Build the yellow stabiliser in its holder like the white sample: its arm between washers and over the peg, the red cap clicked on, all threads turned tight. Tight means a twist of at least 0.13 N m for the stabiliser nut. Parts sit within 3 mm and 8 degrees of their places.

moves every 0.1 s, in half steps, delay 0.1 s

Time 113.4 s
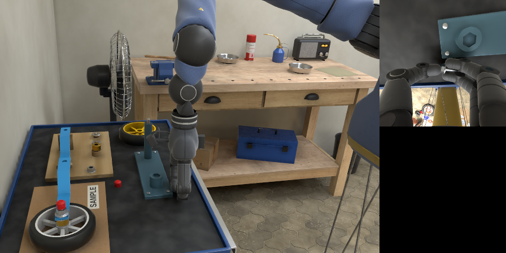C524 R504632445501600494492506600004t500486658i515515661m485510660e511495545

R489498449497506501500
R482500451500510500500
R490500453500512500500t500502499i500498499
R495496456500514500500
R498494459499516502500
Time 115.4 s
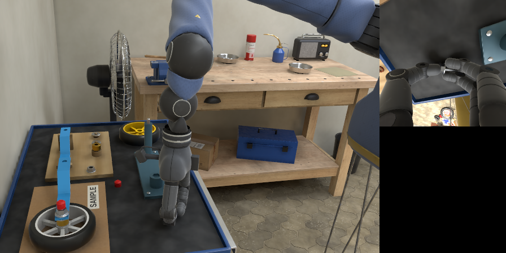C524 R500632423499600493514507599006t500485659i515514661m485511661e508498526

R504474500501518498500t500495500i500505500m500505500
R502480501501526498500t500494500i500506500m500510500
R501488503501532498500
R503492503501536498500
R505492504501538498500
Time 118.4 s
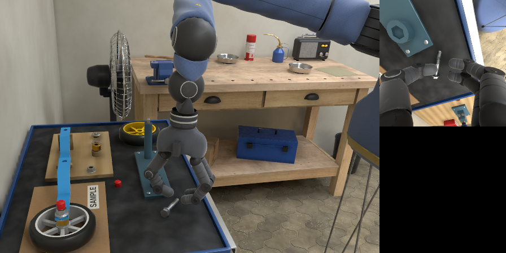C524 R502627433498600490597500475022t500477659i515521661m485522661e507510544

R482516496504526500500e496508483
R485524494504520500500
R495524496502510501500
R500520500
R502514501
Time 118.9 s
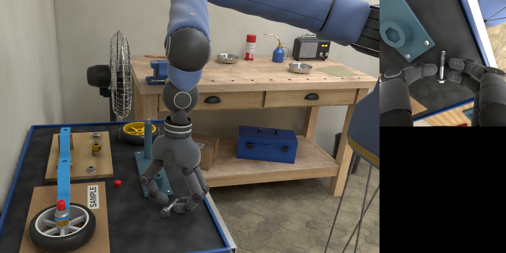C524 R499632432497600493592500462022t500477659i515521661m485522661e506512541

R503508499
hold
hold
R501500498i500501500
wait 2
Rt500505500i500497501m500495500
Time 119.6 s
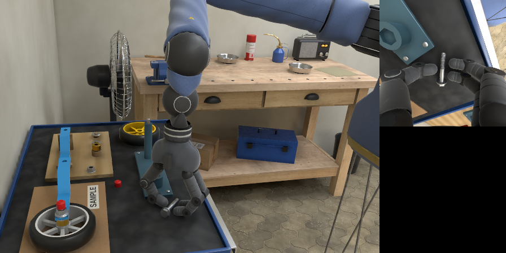C524 R499634433497600493592500462022t500477659i515521659m485522661e505514540

Ri500496501
Rt500505500m500494500
Rt500503500i500496501m500494500
Rt500503500i500496501m500494500
Rt500503500i500496501m500494500
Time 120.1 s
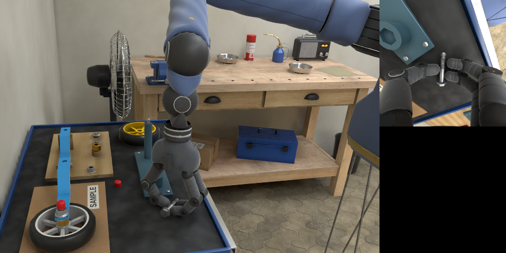C524 R499634432497600493592500462010t500483659i515517660m485515661e505514540

Rt500504500i500495501m500494500
Rt500499499i500495500m500500499
Rt500500499i500499500m500498499
Rt500503498i500499499m500497498
Rt500506497i500499499m500495498
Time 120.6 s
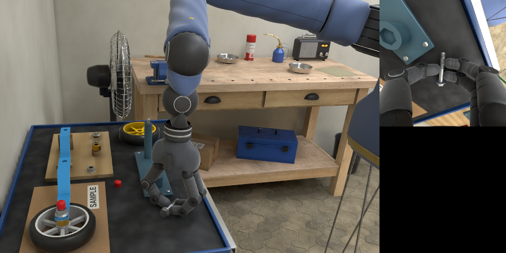C524 R499634432497600493592500462006t500483659i515512660m485512661e505513540

Rt500507496i500497498m500494497
hold
R504490500t500506497
R503482499i500496499
R503476499
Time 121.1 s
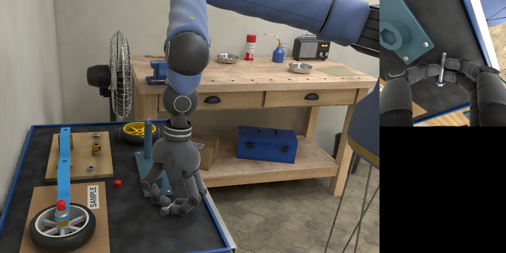C524 R499633433497600493592500462004t500485658i515513659m485511660e505513541

R503476499
R503480499
R503488499
hold
hold
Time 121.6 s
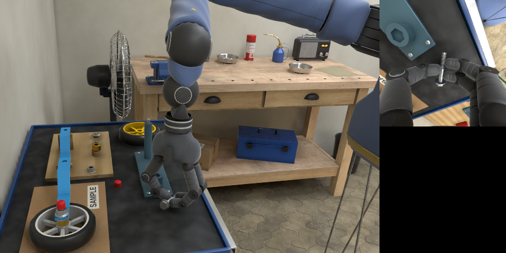C524 R499629433497600493592500462004t500485658i515512660m485511660e506511541

R503490499500510500500
R503484499500520500500
R503478499500528500500
R503474497500532500500e503486497
R503468497500536500500e509460486
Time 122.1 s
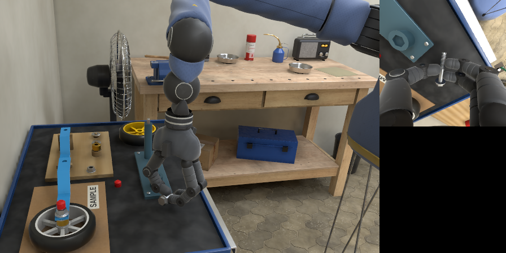C524 R499626433496600493585500448004t500485658i515512660m485511660e506510542

R503466497502538501500e511452489
R502464501506542496500e510454485
R499464502508544490500e512450473
R494462504509548486500e512458474
R493462506510550485500e511462476
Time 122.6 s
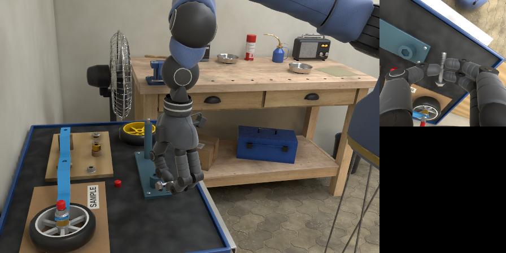C524 R499618433498600498560499420004t500485658i515512660m485511660e509498537

R495464509511552483500e511466483
R495462509510554480500e505484491
R491466512507556477500e503492503
R489468513503558474500e503494516
R490470515502560471500i500496497e498512533
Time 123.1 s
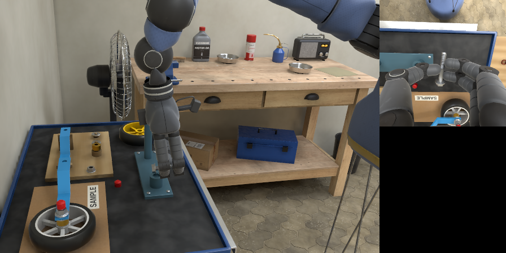C524 R497609436517598502515499401004t500485658i515512660m485511660e511491535

R492472516499560470500e491540552
R492478516494560470500e489558575
R491484518492560471500e490580596
R491490518487562472500e494600613
R490498520483562470500e505608630
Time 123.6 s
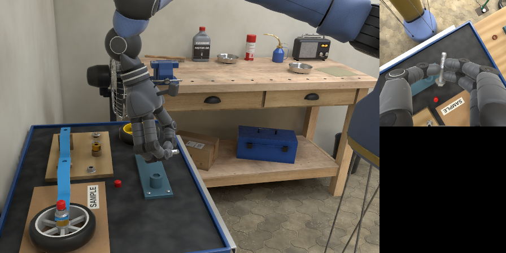C524 R494603440539590482460498408004t500485658i515512659m485511660e510500551

R493500519478562473500e518612639
R495502519475562476500e534616649
R497500520472562479500e550614651
R497500518468562482500e566608649
R497500518467562486500
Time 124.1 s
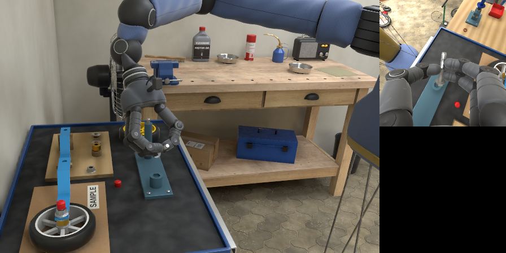C524 R491603445536573443417497444004t500485658i515512659m485511660e517528586

R500502517466562489500
R500500517462560492500
R501500515461560496500
R501500513463560501500e591562594
R502500511464558504500e581552575
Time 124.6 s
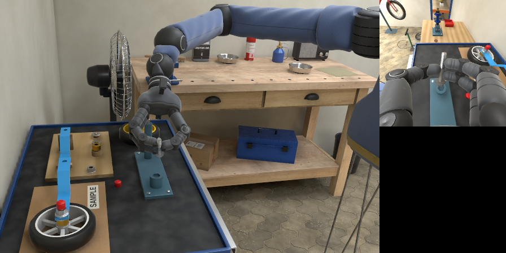C524 R489604449501549413400496496004t500485658i515512659m485511660e538551618

R503504510465556508500e568548558
R505510510466554511500
R505514508470550512500
R504518506474548514500
R506520502477546517500
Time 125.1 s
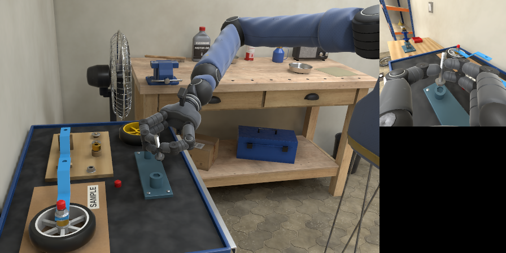C524 R488605452457523413410494543004t500485658i515512659m485511660e553563631

R506520500478544518500
R507520498481540516500
R506520496484536515500
R508520495488532515500e492610437
R508516495491530514500e492604435
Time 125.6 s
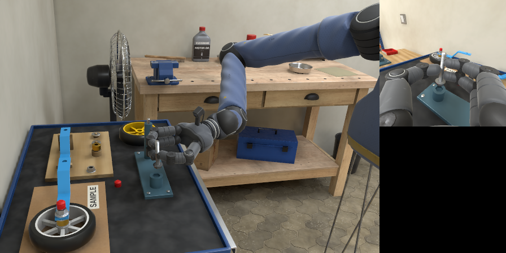C524 R487610453428502431431494572004t500485658i515512659m485511660e553587623

R507510494494522511500e497576452
R506506496e500540472
hold
hold
R504498495
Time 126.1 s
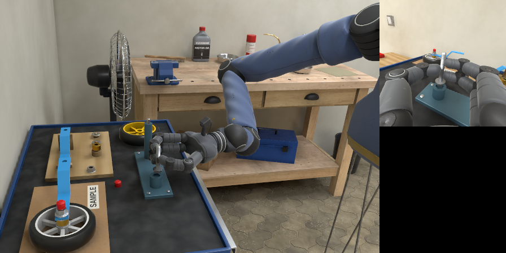C524 R487612454420496440440493580004t500485658i515512659m485511660e552602614

hold
R503498497
hold
R503498499
R501502498
R498504499500498500500
R499506497500496500500
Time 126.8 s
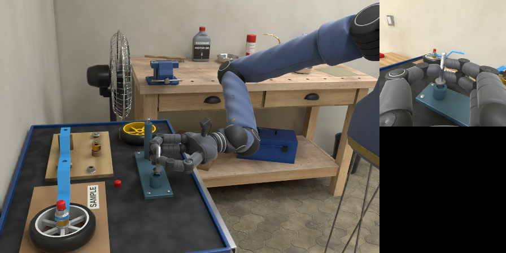C524 R487613453420496440440493580004t500485658i515512659m485511660e552603613

R501506498
R503502499500498500500
R503498499
hold
hold
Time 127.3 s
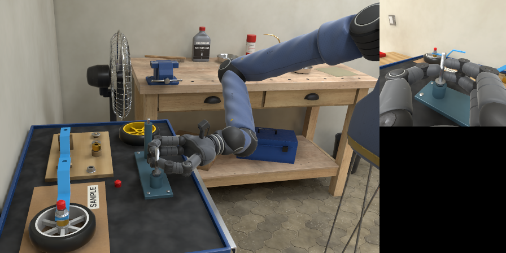C524 R487614453421496438439493579004t500485658i515512659m485511660e552602614

R503500499
R503502499
R503504499
R503504497
R503504497
R503504499
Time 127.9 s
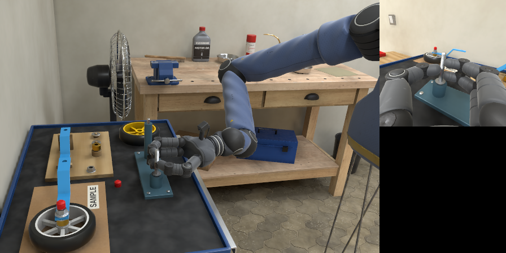C524 R487616453421496438439493579004t500485658i515512659m485511660e553602614

hold
hold
hold
Rt500503499i500498499m500497499
Rt500501500i500499500m500499500
R503498499500498500500t500498500i500501500m500502500
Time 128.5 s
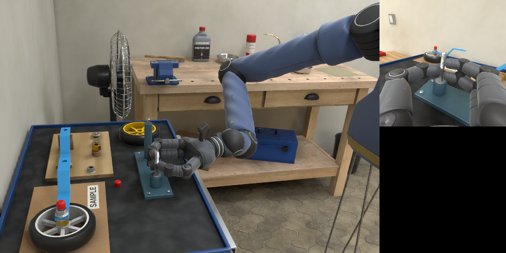C524 R487616453421496438439493579005t500485659i515513659m485511660e553602614

Rt500497500i500503500m500503500
R504490500t500496499i500504499m500504499
R506480500t500492501i500508500m500510500
R511462504t500486501i500516501m500517500
R514448507t500488500i500513501m500515500e500468522
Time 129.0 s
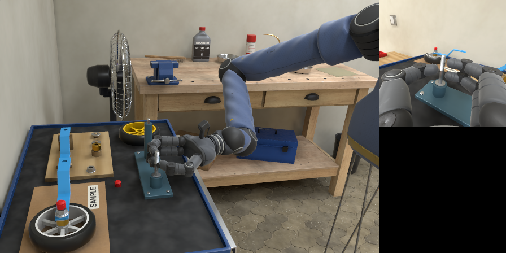C524 R487614454422496438438493578018t500478659i515519659m485518660e553601615

R515436510e500462523
R514434507i500504500e499464521
R513444505e500468522
R509456504i500501500
R506474502
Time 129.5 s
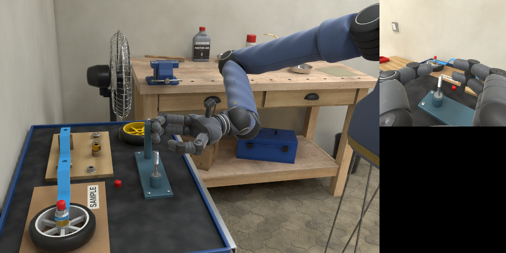C524 R490600456422496438438493578040t500468658i515531660m485530660e552594619

hold
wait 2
Rt500498503i500502503m500502503
Rt500487512i500515512m500515512
Rt500464520i500537519m500537519
Rt500452516i500546516m500546516
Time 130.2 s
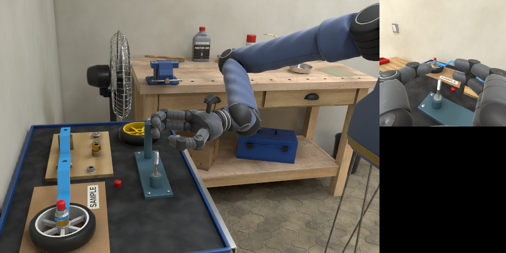C524 R491598456422496438438493578048t500464663i515535664m485535665e552593620

Rt500456506i500539507m500539507
Rm500521500
Rt500488498i500513498m500513498
Rt500496498m500507498
hold
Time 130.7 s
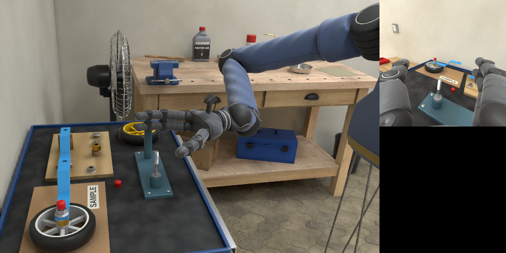C524 R491598456422496438438493578152t500409677i515586679m485586679e552593620

R503494499501496498500t500505499i500496499m500496499
R502488501505488493500t500505500i500495500
R498480510510482491500i500496500m500495500
R494476521513476488500t500502501m500499501
R492476533517472483500t500506501i500497501m500497501
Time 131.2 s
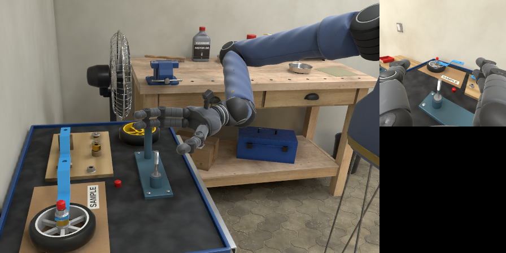C524 R490596457426500432433493574150t500413677i515586678m485585678e554584625

R488474543520468482500t500501500i500499500m500498500
R484474548524466481500t500503501i500496501m500495501
R480476554529462479500t500497499i500500499m500502499
R478478560534458478500
R477484568537454480500i500502499m500503499
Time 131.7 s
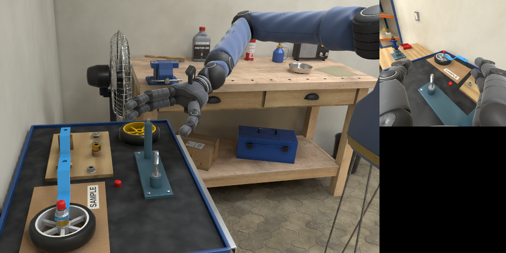C524 R487591467449523417414494551143t500416678i515583679m485582679e565556641

R476488570539452482500
R473490571542450486500e467460481
R473490571545448489500e441454463
R473488571547448494500
R475490572548448499500
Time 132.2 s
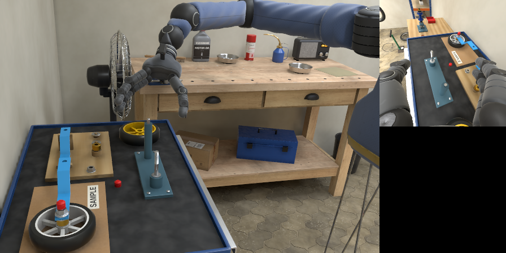C524 R481590486490556418401496509148t500414677i515584678m485584678e562544640

R476490570548448503500
R479492567545448506500
R482496559542452507500
R486502555539456510500e439426428
R489508547536462513500e460414442
